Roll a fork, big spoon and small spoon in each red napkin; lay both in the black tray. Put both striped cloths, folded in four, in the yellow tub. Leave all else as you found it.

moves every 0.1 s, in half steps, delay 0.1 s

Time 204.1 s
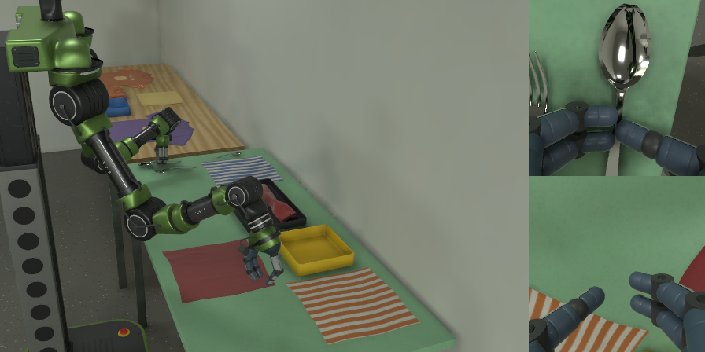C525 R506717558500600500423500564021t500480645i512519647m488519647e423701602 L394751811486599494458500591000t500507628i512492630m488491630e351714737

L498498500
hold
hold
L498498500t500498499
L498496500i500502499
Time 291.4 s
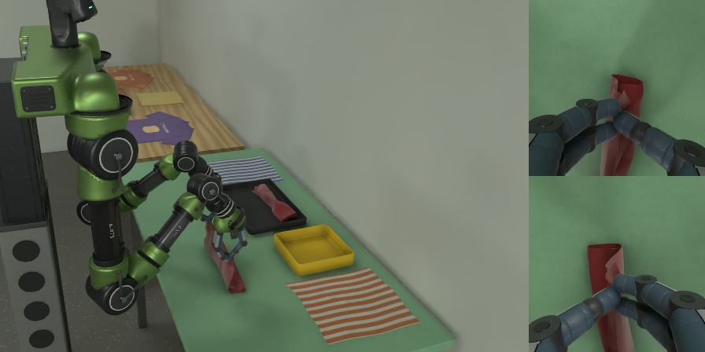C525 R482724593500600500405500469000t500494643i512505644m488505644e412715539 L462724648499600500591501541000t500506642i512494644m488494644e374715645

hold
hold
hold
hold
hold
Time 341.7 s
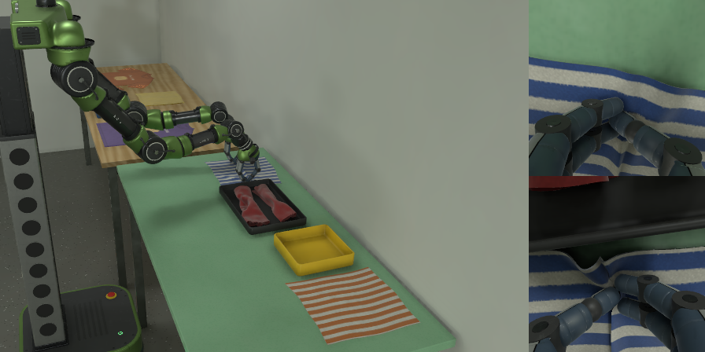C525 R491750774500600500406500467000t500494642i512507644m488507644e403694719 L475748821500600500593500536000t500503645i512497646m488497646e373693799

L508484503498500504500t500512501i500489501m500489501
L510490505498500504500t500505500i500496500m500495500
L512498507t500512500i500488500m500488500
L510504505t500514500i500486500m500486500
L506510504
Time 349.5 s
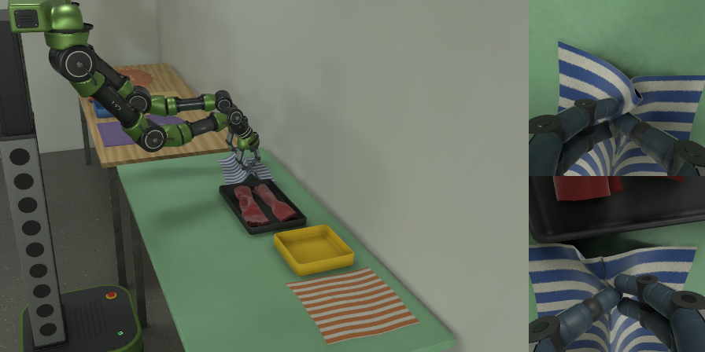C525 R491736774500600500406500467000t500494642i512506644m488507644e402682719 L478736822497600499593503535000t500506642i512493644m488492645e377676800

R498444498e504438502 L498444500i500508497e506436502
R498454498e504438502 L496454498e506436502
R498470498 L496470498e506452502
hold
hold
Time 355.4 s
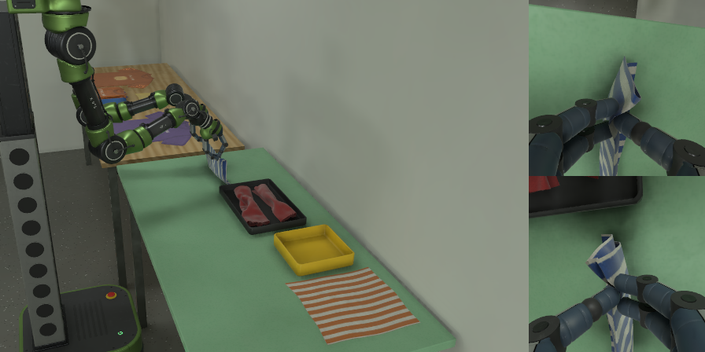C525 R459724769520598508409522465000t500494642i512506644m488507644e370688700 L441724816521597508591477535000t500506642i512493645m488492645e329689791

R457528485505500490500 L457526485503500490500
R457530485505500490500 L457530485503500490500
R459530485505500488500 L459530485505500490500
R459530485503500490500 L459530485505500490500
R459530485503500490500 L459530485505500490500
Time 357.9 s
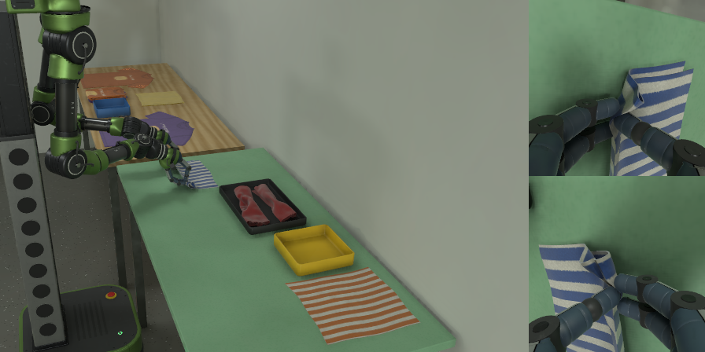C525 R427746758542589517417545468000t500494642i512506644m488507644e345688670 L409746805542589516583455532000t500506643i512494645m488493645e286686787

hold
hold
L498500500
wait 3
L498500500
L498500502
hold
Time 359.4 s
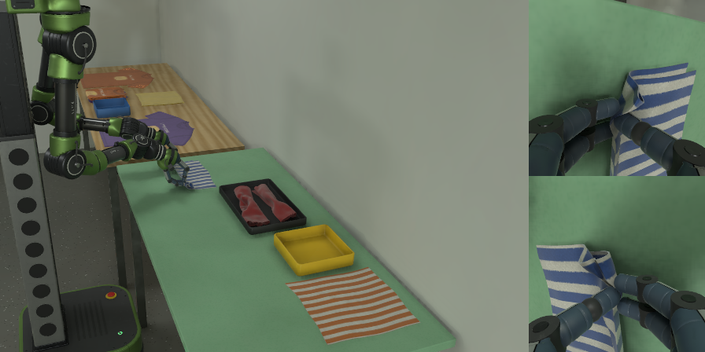C525 R426746757541590516416544467000t500494642i512506644m488507644e345688669 L408746805541590516584456532000t500506643i512494645m488493645e286686787

R490502495495500512500 L486502493495500512500
R488502493493500514500t500509496 L486502493493500514500t500490496
R484502493493500514500t500506498i500496499m500496499 L484502493493500514500t500494497i500505498m500505497
R482502493493500516500t500496501i500504501m500503501 L481500491493500516500t500503501i500497501m500498500
R479500491495500516500t500490503i500508502m500508503 L479500491495500516500t500510502i500492501m500493501
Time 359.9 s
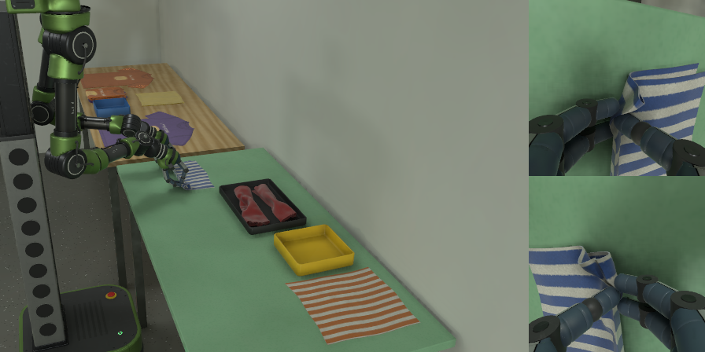C525 R423747756533594513413535466000t500494643i512507645m488507644e345689670 L405747803533594513587465534000t500506643i512493645m488492645e286686787

R477500491495500514500t500490503i500509502 L477498491495500514500t500510503i500492502m500493502
R475498490495500514500t500490502i500509501m500509501 L477498489495500514500t500511502i500491501m500491501
R475498490495500512500t500495500i500505500m500505500 L475498490495500512500t500506501m500495501
R475498490495500512500t500495500i500505500m500505500 L475498488495500512500t500505500i500495500m500495500
R473498490497500510500m500504500 L473498490495500510500t500503500i500496500m500496500
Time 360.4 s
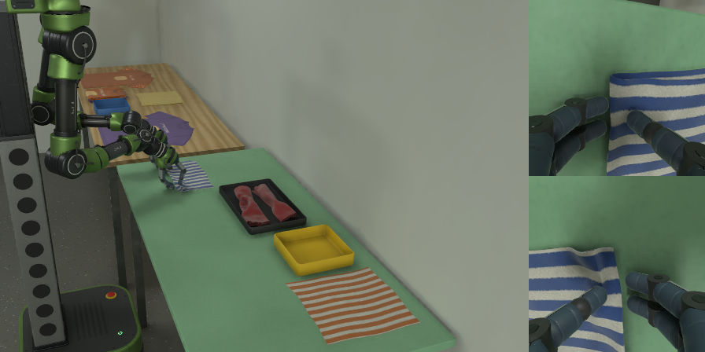C525 R419747755523597509410525465018t500482646i512517646m488517646e345688670 L401747802523597509590475535018t500519646i512483647m488483647e286686787

R473498490497500508500t500497500i500503500 L473498490497500508500i500497500
R473498490497500508500t500498500i500502500m500503500 L473498490497500508500t500502500i500497500m500497500
R477496489496500506500i500502500 L475498490
R479496491496500506500t500499500 L477496491496500506500
R479494491496500506500t500499500 L481492491496500506500t500501500
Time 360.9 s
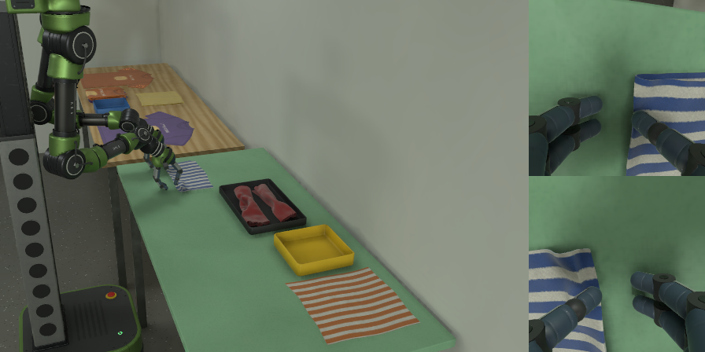C525 R414747753517598507408518464026t500478645i512521647m488521647e344688669 L396747800517598507592481535026t500522646i512479647m488479647e284685787

R482490493498500506500 L484488493496500506500
R484486493498500506500 L484486493498500506500
R486484495498500506500i500501500 L486486495498500506500m500499500
R488484495498500506500 L488484495498500506500
R490484495 L490484495
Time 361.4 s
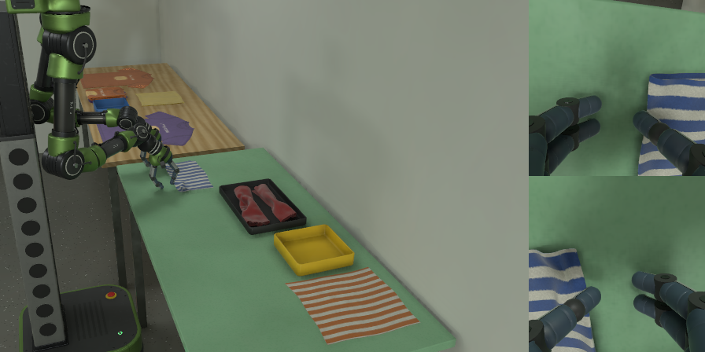C525 R411745751513599505408514464028t500477646i512522647m488522647e344688667 L392745798513599505592486536028t500523646i512478647m488478647e283685787

R490484495498500504500 L490484495498500504500
R492484497498500504500 L490484497498500504500
R494488498 L492488497
R496492498
hold
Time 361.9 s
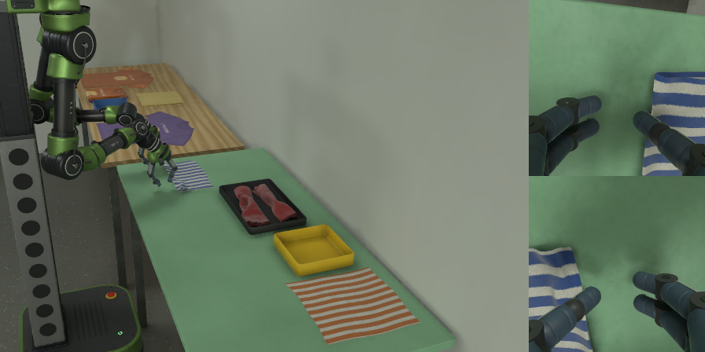C525 R409742751510599504407511464028t500477646i512523647m488522647e344688667 L390742798510599504593489536028t500523646i512478647m488477647e282685787

L500498500
hold
hold
R504496498 L504496500500494502500t500501500i500499500
R508492495498500502500t500499500m500501500 L510492499500488502500t500502500i500498500m500499500
R514488493 L516488499498484504500
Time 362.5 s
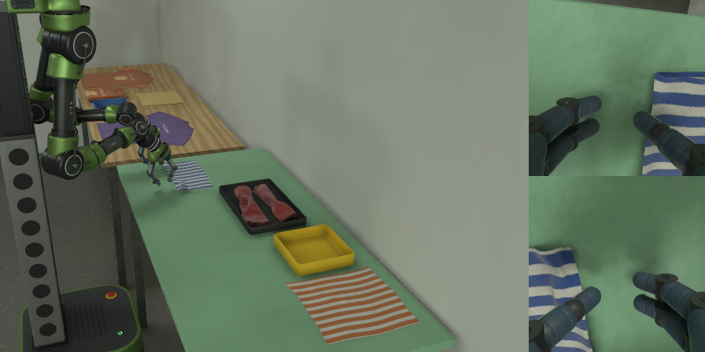C525 R409742750510599504407511464028t500477646i512523647m488522647e344688667 L390742798510599504593490536029t500523646i512478647m488477647e283685787

R514486493t500499500i500501500m500501500 L520486499498482504500t500502500i500498500m500498500
R515486491498500502500 L522486501498480504500
R517484491498500504500 L522486501496478504500t500502500i500498500m500498500
R519484489 L524484500496476506500t500501500
R521482489498500504500t500499500m500501500 L526484498496474506500t500502500i500498500m500498500
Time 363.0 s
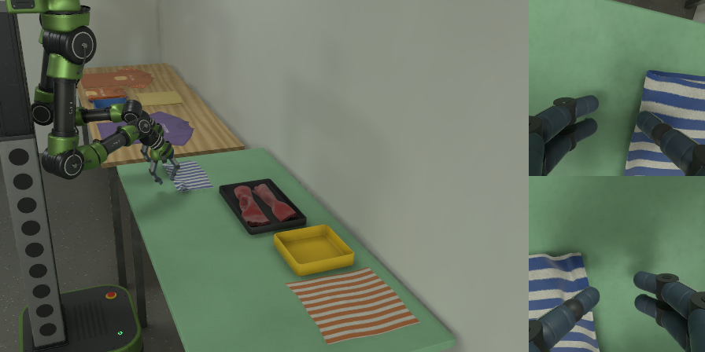C525 R412739749508600503407509464030t500476646i512523647m488523647e343688669 L394739798507600504588492547034t500526646i512475647m488475647e289687788

R523480488498500504500 L528484498496470506500t500501500
R525478486498500504500t500499500i500501500m500501500 L530484496496468506500t500502500i500498500m500498500
R527478486498500504500 L532484496496464506500i500499500
R529478484498500504500 L534486496496462504500i500499500
R533478484 L538490494496460502500i500499500
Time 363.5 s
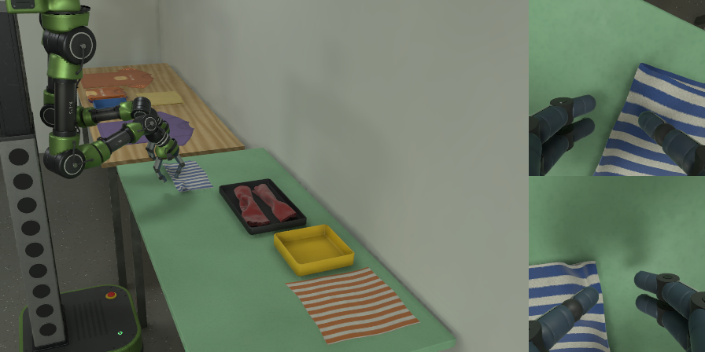C525 R416736747505600502407505464032t500475646i512524647m488524647e343689672 L400737797502600502577498564038t500528646i512473647m488473647e299689789

R535478484498500502500t500499500i500501500m500501500 L538494492498458502500t500501500m500499500
R537478484498500502500 L539496487498454502500i500499500
R539478483498502502500 L541498485498452502500t500501500i500498500m500498500
R541478483498502502500 L543500483498450500500t500501500i500499500
R543478483498502502500 L543502481500448500500t500501500i500499500
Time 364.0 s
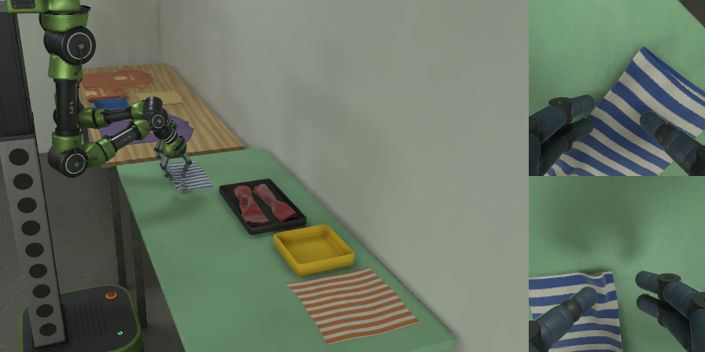C525 R423732743502600501407503464034t500474646i512525647m488525647e345689676 L407735795500600500555500584041t500530646i512472647m488472647e313690788

R543478483 L543502479500448500500i500499500
R543480485498502502500 L543502479500448500500t500501500
R545480485 L541504477500448500500
R545482485498502502500 L539504479500448500500
R545482487500502502500 L535506480500450500500
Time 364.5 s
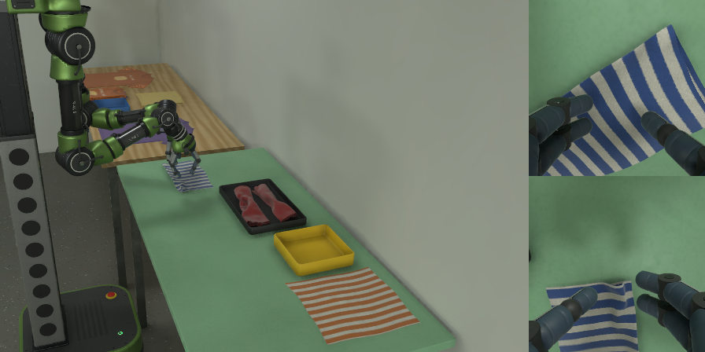C525 R432728740501600500406501465034t500474646i512525647m488525647e349690681 L416736791500600499522501598043t500531646i512470647m488471647e327689786

R543484489t500499500i500501500m500501500 L533506482500454500500
R541486489500504500500 L529508482498456500500
R540488491 L525508484498458500500
R540488491 L521510487498460500500
R538488494500502500500 L519512487498462500500
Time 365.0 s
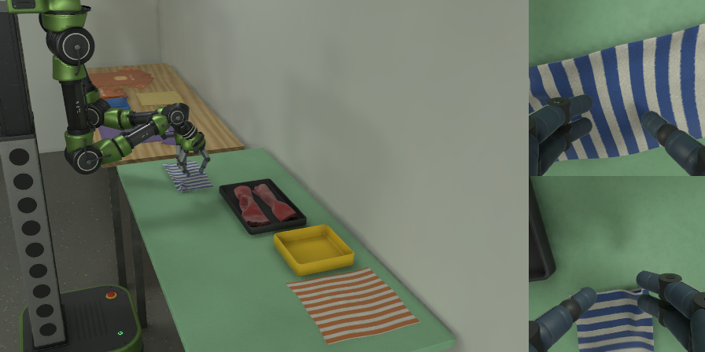C525 R441725738500600500406500467036t500473646i512526647m488526647e355690686 L423738788500600499490501599043t500531646i512470647m488471647e339686784

R538488494500502500500 L515516489498464500500
R534490496 L513520491498466500500
R530494498500502498500 L510522493500474500500
R524496498500502498500 L506522496500482500500
R516498499 L502520498
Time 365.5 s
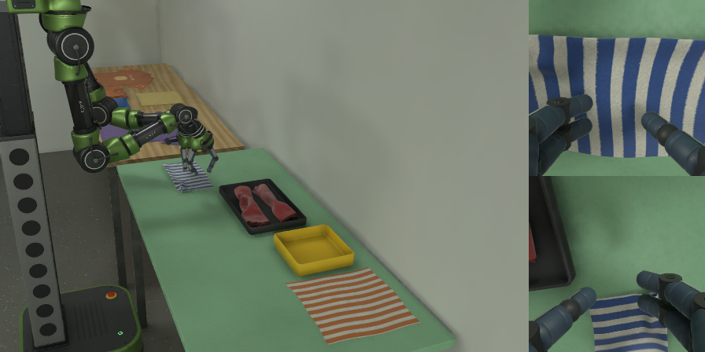C525 R449723737500600500405500468036t500473646i512526647m488526647e360690689 L427741786501600498466502594043t500531646i512470647m488471647e346684783

R512498499 L500520498
R508498501 L498520498
R506498502 L498520500
L498514500
hold
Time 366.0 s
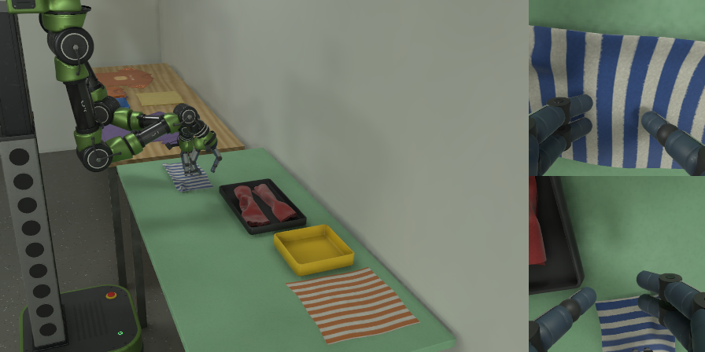C525 R452723737500600500405500468036t500473646i512526647m488526647e362690690 L427746785501600498463502593043t500531646i512470647m488471647e348683783

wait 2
L498500498
L498504496500500498500
R498498500 L498506496
L498506496498498498500
hold
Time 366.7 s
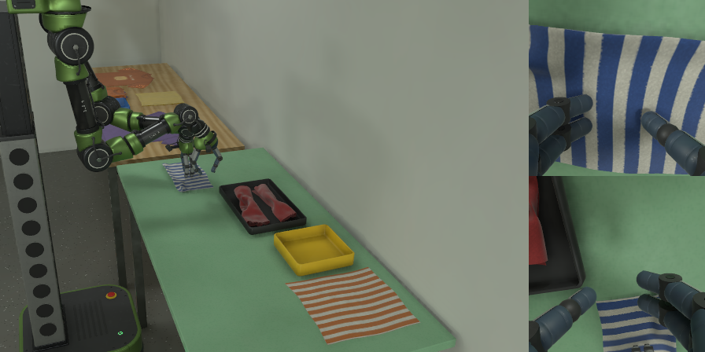C525 R452723737500600500405500468036t500473646i512526647m488526647e362690690 L427747785501600498463502593043t500531646i512470647m488471647e348683783

hold
L498500500500500500500
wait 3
L498500498
L498502498
L498504500
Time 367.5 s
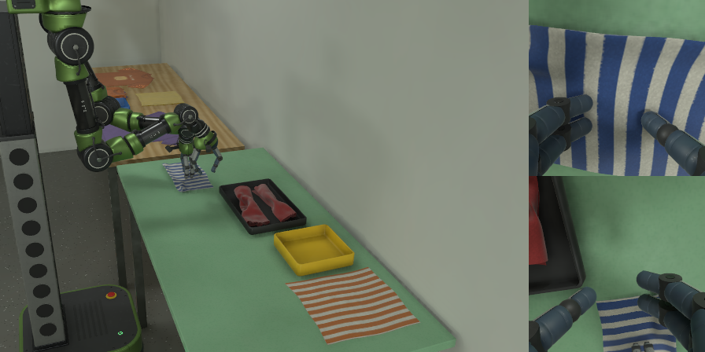C525 R452723737500600500405500468036t500473646i512526647m488526647e362690690 L427748784501600497462503592043t500531646i512470647m488471647e348683783

L498504500
L498506500
L498506500
L498506500t500497499i500502499m500503499
Lt500494499i500505499m500505499
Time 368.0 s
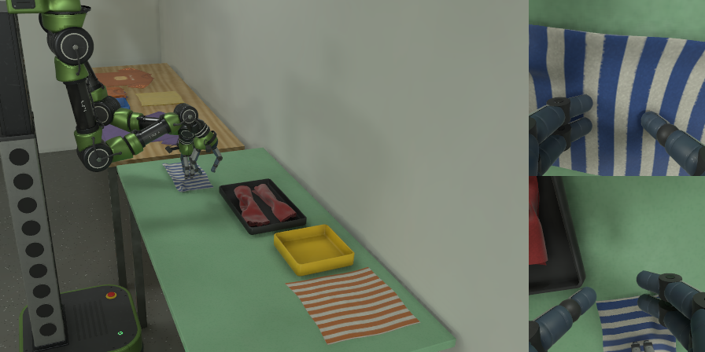C525 R452723737500600500405500468036t500473646i512526647m488526647e362690690 L427749784501600498462503592043t500531645i512470647m488471647e348683782

Lt500491498i500507498m500507498
Lt500491498i500506499m500506499
Lt500489497i500508498m500508498
Lt500493499i500506499m500506499
Lt500498500i500503500m500503500
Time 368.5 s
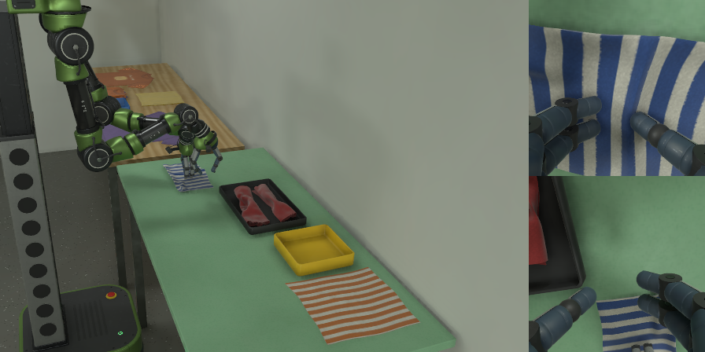C525 R452723737500600500405500468036t500473646i512526647m488526647e362690690 L427749784501600498462503592022t500519642i512479645m488480645e348683782

L498502500t500501502i500500501
L498504500t500502502m500499501
Li500499501
Lt500503501
Li500499501m500499501
Lt500503502
Lt500505502i500497501m500497501
Lt500506502i500496501m500496501
